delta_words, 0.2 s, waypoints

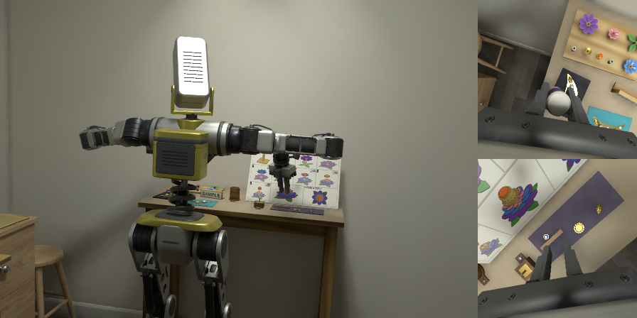R 220 404 1988, 18 96 23, 75 2 -67, 21. L -346 352 2158, 4 92 38, 100 0 -9, 30. Base. Camera 492, 1 14 99, 100 -5 0

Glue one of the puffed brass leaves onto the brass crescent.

R right 62 near 11 cw 11 tipright 2 L right 0 close 2 B500500500
